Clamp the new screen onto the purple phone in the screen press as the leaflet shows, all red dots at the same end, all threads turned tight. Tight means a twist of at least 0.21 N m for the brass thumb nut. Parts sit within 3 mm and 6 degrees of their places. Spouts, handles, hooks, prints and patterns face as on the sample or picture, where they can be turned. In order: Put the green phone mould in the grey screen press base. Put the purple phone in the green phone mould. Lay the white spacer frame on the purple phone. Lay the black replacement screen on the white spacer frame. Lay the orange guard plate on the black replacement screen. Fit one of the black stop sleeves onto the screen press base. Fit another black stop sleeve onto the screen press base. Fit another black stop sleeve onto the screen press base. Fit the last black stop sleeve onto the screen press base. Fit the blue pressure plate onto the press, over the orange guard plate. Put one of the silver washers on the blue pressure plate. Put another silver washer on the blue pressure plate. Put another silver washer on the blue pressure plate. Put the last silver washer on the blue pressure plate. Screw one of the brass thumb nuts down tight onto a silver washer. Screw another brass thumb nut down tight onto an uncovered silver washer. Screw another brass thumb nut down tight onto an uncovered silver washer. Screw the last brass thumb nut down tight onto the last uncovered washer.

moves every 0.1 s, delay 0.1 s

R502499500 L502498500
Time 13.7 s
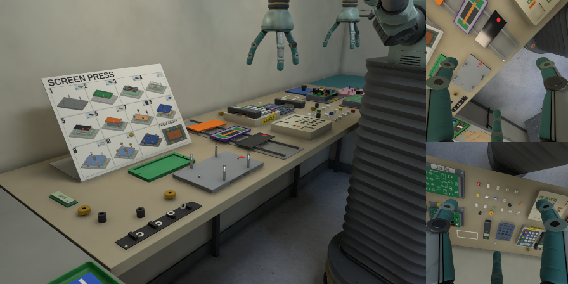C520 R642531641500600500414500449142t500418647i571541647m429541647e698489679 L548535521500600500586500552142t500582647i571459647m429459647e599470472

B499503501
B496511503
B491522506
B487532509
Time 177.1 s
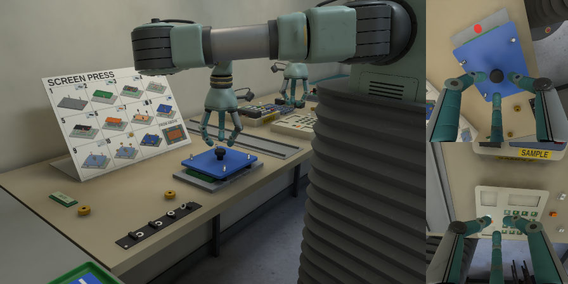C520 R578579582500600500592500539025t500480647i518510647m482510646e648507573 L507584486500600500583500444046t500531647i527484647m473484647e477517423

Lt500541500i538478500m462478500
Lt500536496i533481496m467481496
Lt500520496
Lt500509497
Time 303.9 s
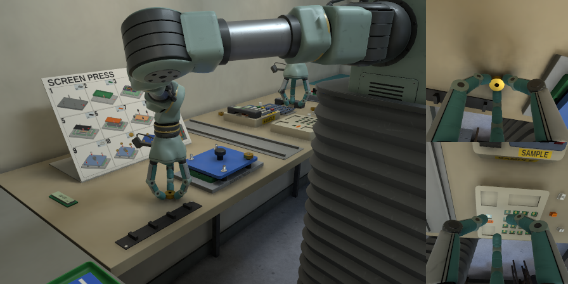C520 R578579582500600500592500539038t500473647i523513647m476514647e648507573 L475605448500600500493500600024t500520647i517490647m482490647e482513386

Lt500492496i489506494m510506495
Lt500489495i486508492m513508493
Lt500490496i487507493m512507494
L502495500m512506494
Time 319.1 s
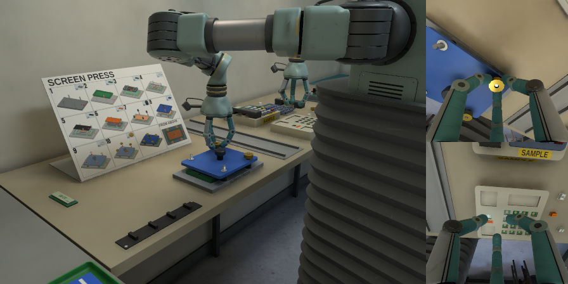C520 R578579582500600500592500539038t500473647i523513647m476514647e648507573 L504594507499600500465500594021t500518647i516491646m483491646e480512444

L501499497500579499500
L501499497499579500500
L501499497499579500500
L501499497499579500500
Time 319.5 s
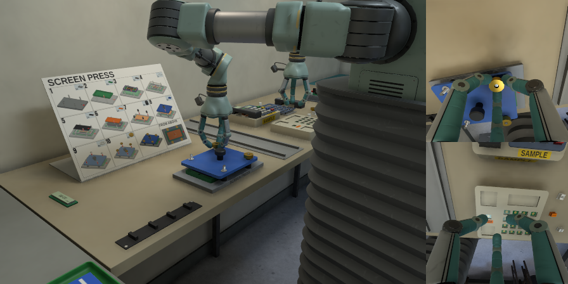C520 R578579582500600500592501539038t500473647i523513647m476514647e648507573 L504594507500600500548500588021t500518647i516491646m483491646e481506446

L500499497499579499500
L500499498500579499500
L500499498500579499500
L500499498500579500500
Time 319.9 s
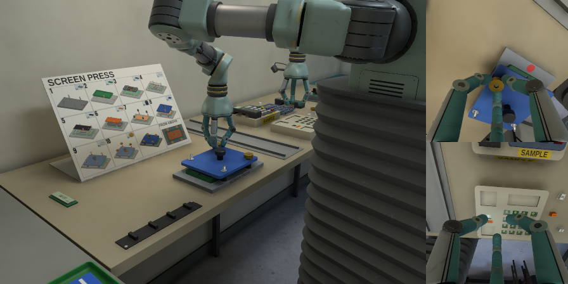C520 R578579582500600500592501539038t500473647i523513647m476514647e648507573 L504594507500600499598500522021t500518647i517491646m483491646e482502448

L500499498500579500500
L500499498500578500500
L500499499500571500500
L500499499500561500500
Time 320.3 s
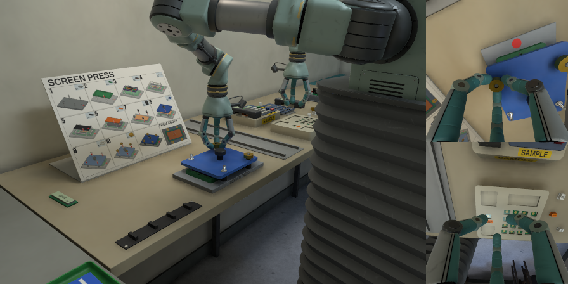C520 R578579582500600500592501539038t500473647i523513647m476514647e648507573 L504594506500600500574500433021t500518646i516491646m483491646e483498450

L500499499500541500500t500491496i489507494m511505495
L500499499500523500500t500492497i491506496m509504496
hold
hold
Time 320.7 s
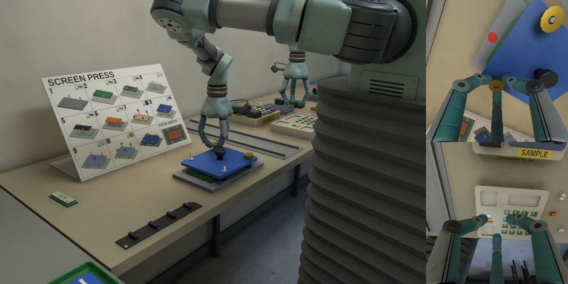C520 R578579582500600500592501539038t500473647i523513647m476514647e648507573 L504594506500600500538500408022t500518647i517491646m483490646e483497451

hold
hold
L500499499500498500500t500494497i493504496m507503497
L500499499500494500500t500498499i498501499m502501499
L500499499500481500500t500501500i501500500m499500500
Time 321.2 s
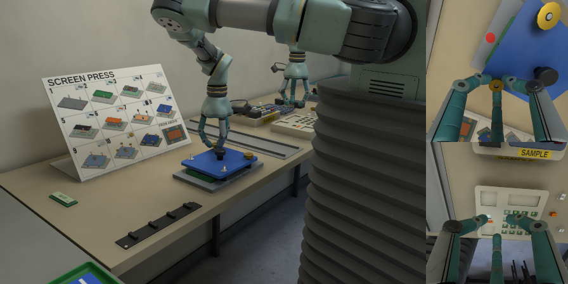C520 R578579582500600500592501539038t500473647i523513647m476514647e648507573 L504594506500600500538500407022t500518647i517491646m483490646e483497451

L500499499500466500500t500502500i502499500m498499500
L500499499500448501500t500503500i502498500m497499500
L501499499500435501500t500504500i503497500m496498500
L501499499500427501500t500505500i503497500
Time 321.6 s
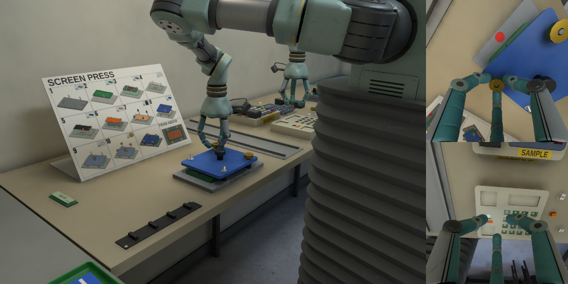C520 R578579582500600500592501539038t500473647i523513647m476514647e648507573 L504594506500600500563500422027t500521647i520490647m481489646e483498450

L501498499500424500500e499510499
L501498499500422500500i501499500
L501499499500422500500
L501499499500421501500
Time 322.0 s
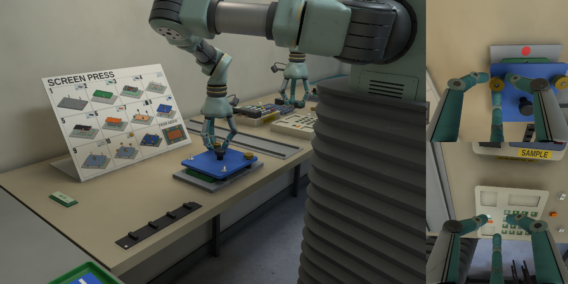C520 R578579582500600500592500539038t500473647i523513647m476514647e648507573 L504594506500600499600500501035t500526647i522487647m478488646e482502448

L501499499500421501500
L501499499500421501500
L501499499500421501500
L501498499500422501500
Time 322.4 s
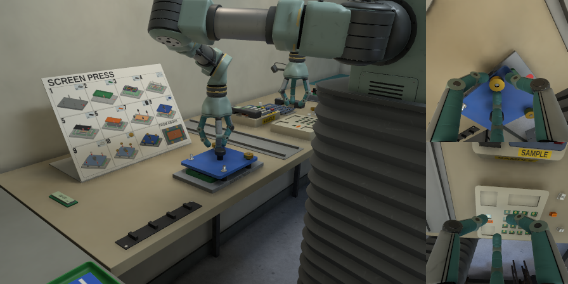C520 R578579582500600500592500539038t500473647i523513647m476514647e648507573 L504594506500600499565501576035t500526647i522487647m478488646e481506447

L500498499501422501500
L500499499501422501500
L500499499500421501500
L501499499500421501500
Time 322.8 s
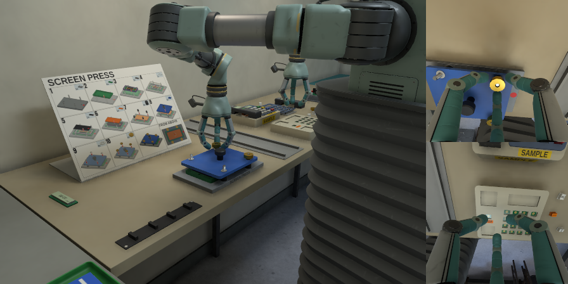C520 R578579582500600500592501539038t500473647i523513647m476514647e648507573 L504594506500600500486500599035t500526647i522487647m478488646e480511444

L501499500500421501500
L501499500500421501500
L501499499500421500500
L500498499501421501500e501516498
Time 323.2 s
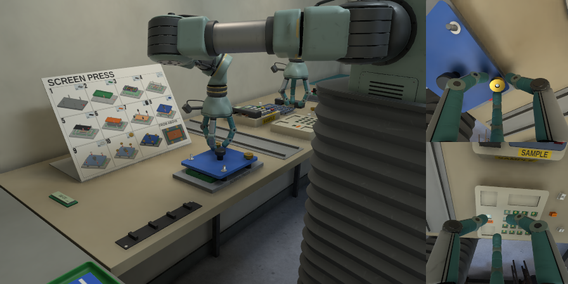C520 R578579582500600500592500539038t500473647i523513647m476514647e648507573 L504594506499600499423500563035t500526647i522487647m478488646e480515443

L501498499501422501500
L501499499500422501500
L501499500500422500500
L500499499500421500500
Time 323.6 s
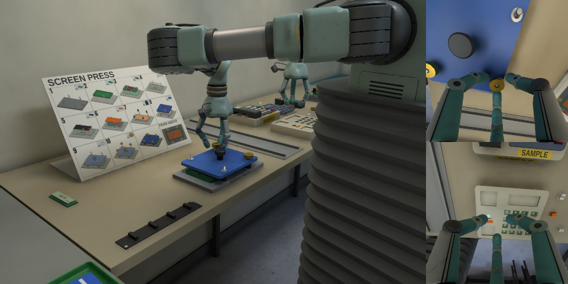C520 R578579582500600500592500539038t500473647i523513647m476514647e648507573 L504594506499600499404499473035t500526647i522487647m478488646e480521442

L501499499500423500500
L501499499500429501500
L501499499500440501500
L501498500500459501500
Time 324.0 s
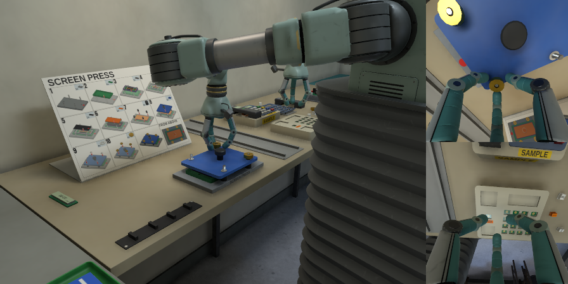C520 R578579582500600500592500539038t500473647i523513647m476514647e648507573 L504594506500600499446499416035t500526647i522487647m478488646e481526440

hold
hold
L501499499
hold
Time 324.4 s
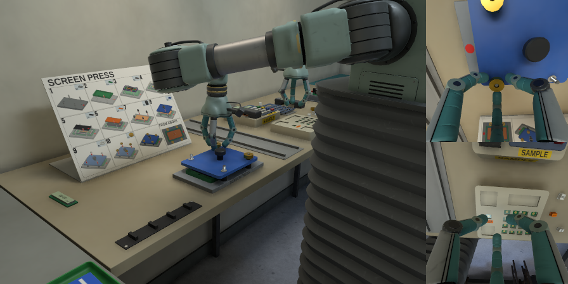C520 R578579582500600500592500539038t500473647i523513647m476514647e648507573 L504594506499600499478499402035t500526647i522487647m478488646e481529440

hold
Lt500495500i496502500m503501501
Li495502500m504502501
Lt500495500i495503500m504502500
Lt500495500i495503500m505503500
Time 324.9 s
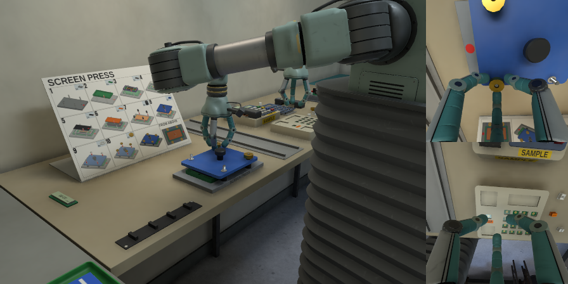C520 R578579582500600500592500539038t500473647i523513647m476514647e648507573 L504594506499600499479499402030t500522647i520489647m480488647e481529440

Lt500495500i495503500m505503500
Lt500499499i498501499m501501499
L500499499t500496497i493504496m506504496
Lt500491495i488507493m511506493e500497503
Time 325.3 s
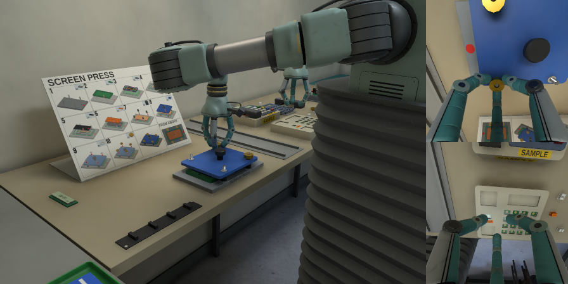C520 R578579582500600500592500539038t500473647i523513647m476514647e648507573 L504594506499600499478499402024t500519647i518490648m482490647e481529440

L500499499501502500500t500489495i485509492m515508492
L500498499501515500500m514508493
L500498499500532500500i485507493
L500498499500551500500
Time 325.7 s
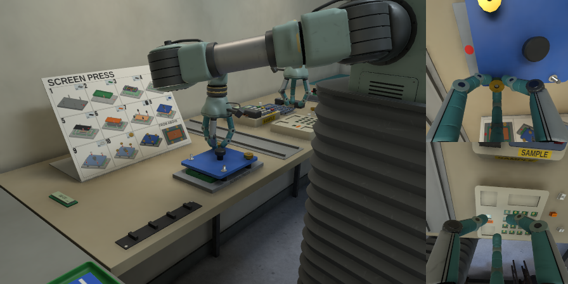C520 R578579582500600500592500539038t500473647i523513647m476514647e648507573 L504594506500600500471499404021t500518646i516491646m483490646e481528440

L500498500500565500500t500493498i490505496m510505496
L500498500500573499500t500492497i489506495m511506495
L500498500500577499500t500493497i490506495m511505495
L501498500500578500500
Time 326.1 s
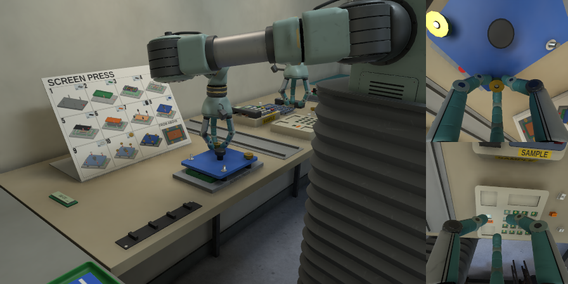C520 R578579582500600500592500539038t500473647i523513647m476514647e648507573 L504594506500600499412500452022t500518646i516490647m483491646e480522441

L501498499500579500500t500492496i489507494m512506494
L501498499500579500500t500493497i490506495m511505495
L501498499500579499500
L502498499500579499500t500492497i489507495m512506495e501482508
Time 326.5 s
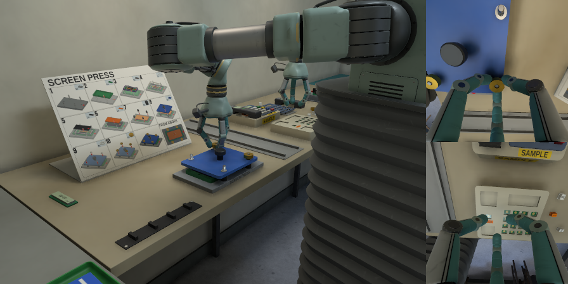C520 R578579582500600500592500539038t500473647i523513647m476514647e648507573 L504594506499600499403499525022t500518646i516490647m483491646e480518442

L502499499500579499500t500491496i488508493m514506493
L502498499500580500500t500492497i489507495m512505495
L502499499500580500500i490505495
L501499499500579500500t500491496i488506494m512505494
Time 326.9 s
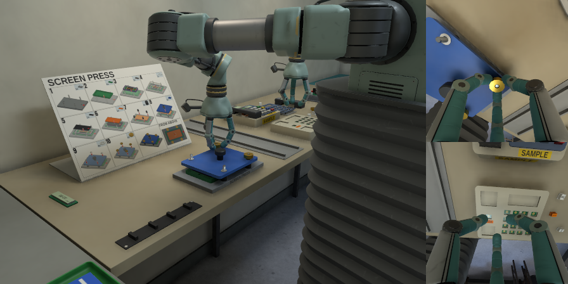C520 R578579582500600500592500539038t500473647i523513647m476514647e648507573 L504594506500600500455500589022t500518646i516491647m483491646e480513444

L501498498500579500500t500490495i487507493m514506493
L501498498499579499500t500489495i486507493
L501498498499579499500
L501498498499579500500
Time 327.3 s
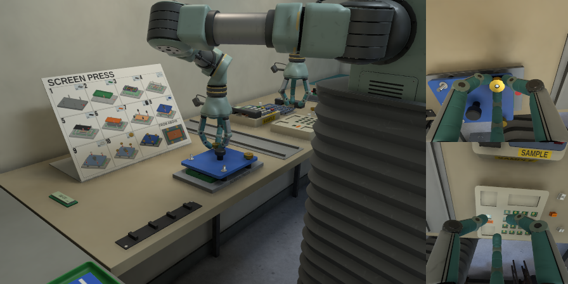C520 R578579582500600500592500539038t500473647i523513647m476514647e648507573 L504594507499600500538501592021t500518646i516491647m483491646e481508446

L501499498500579500500
L501499498500579500500
L501499498500579499500e504485508
L501498498500579499500
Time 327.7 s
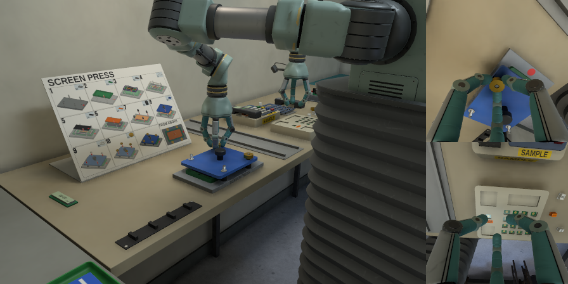C520 R578579582500600500592501539038t500473647i523513647m476514647e648507573 L504594507499600500595501532021t500518646i516491647m483491646e481504448

L500498498500579499500
L500498498500579500500
L500499498500578500500
L500499498500571500500
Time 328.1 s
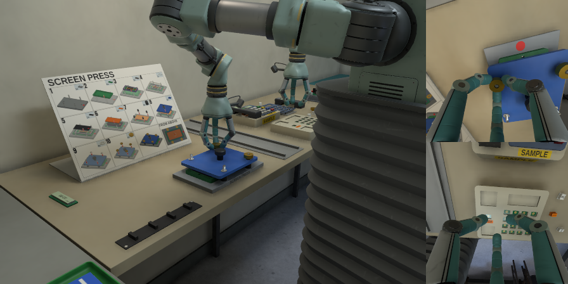C520 R578579582500600500592501539038t500473647i523513647m476514647e648508573 L504594506500600500586500450021t500518646i516491647m483490646e483499449

L500498498500560500500
L500498499500541500500
L500498499
hold
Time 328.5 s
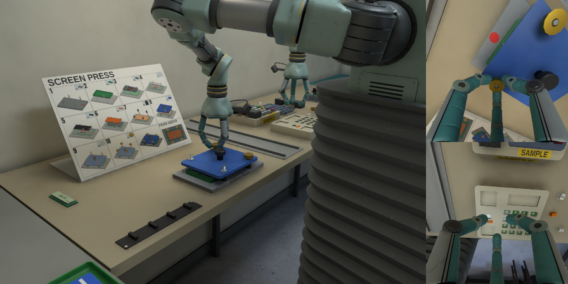C520 R578579582500600500592501539038t500473647i523513647m476514647e648507573 L504595506500600500539500408021t500518646i516491647m483490646e483497451

Lt500492496i488507494m512506494
Lt500493497i489506495m511505495
Lt500492496i488506494m512506494
Lt500493497i490505495m510505495
L500498499500499500500t500498499i497502499m503502499
L500498499500494500500t500501500i501500500m499500500
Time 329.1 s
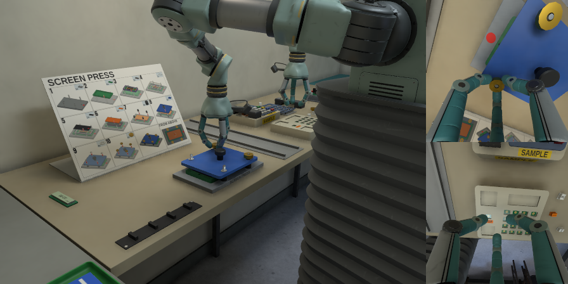C520 R578579582500600500592501539038t500473647i523513647m476514647e648508573 L504594506500600500537500407022t500518646i517491647m483490646e484497451

L500499499500481500500t500502500i502499500m498499500
L500499499500466501500t500503500i502498500m497498500
L500499498500449501500t500504500i503498500m496498500
L501499499500436501500t500504500i504497499m497498500
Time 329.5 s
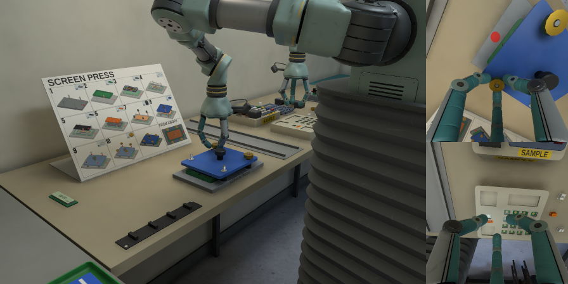C520 R578579582500600500592501539038t500473647i523513647m476514647e648508573 L504594506500600500551500414027t500521646i519490647m481489647e483497451

L501499499500427500500t500503500i503498499
L501499499500423500500t500502500
L501499499500422500500
L501498499500422501500
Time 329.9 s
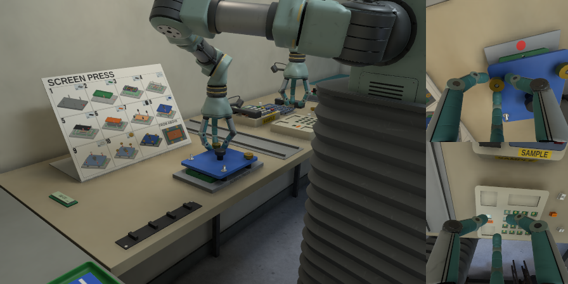C520 R578579582500600500592500539038t500473647i523513647m476514647e648508573 L504594506500600499598500480035t500525647i523487646m478488647e482501449

L501499498500421501500
L501498499500421501500e498512497
L501499499500421501500
L501498500501422501500
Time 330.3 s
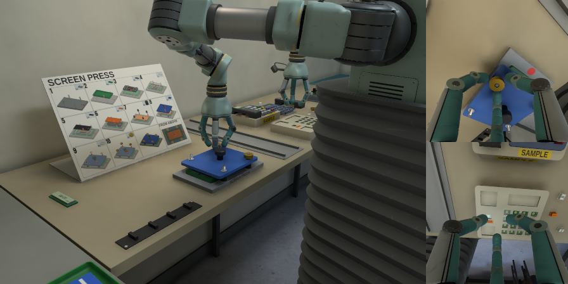C520 R578579582500600500592501539038t500473647i523513647m476514647e648507573 L504594506500600499580501561035t500526647i523487646m478488647e481505447

L501499499500422501500
L500499499500421501500
L500499499500421501500
L500499499500421501500
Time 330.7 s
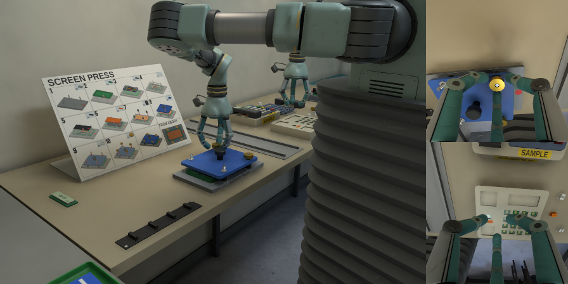C520 R578579582500600500592500539038t500473647i523513647m476514647e648507573 L504594506500600499518501598035t500526647i523487646m478488647e481508446

L501499499501422501500e499513496
L501499499501422501500
L501498499501421501500
L501498499500421500500
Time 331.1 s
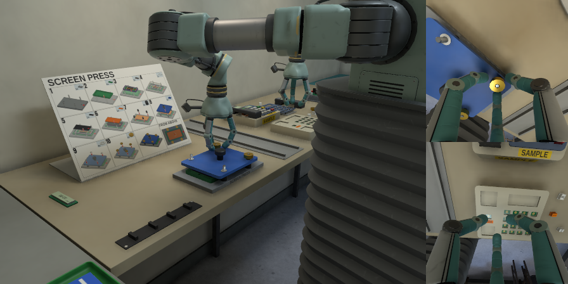C520 R578579582500600500592500539038t500473647i523513647m476514647e648507573 L504595506499600500430500571035t500526647i523487646m478488647e480514443

L501498499500421500500
L501499499500421500500
L501499499500421501500
L501499499500422501500
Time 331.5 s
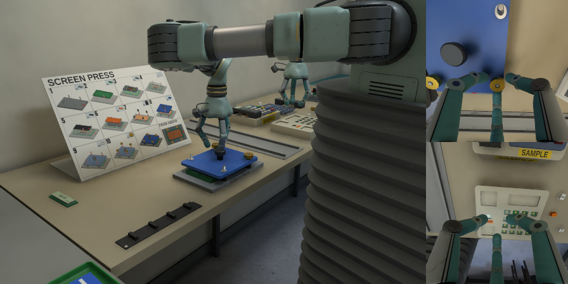C520 R578579582500600500592500539038t500473647i523513647m476514647e648507573 L504594506500600499400500494035t500526647i523487646m478488647e480520442

L501499499500422501500
L500499500500423501500
L500499500501429500500
L500499500501440500500
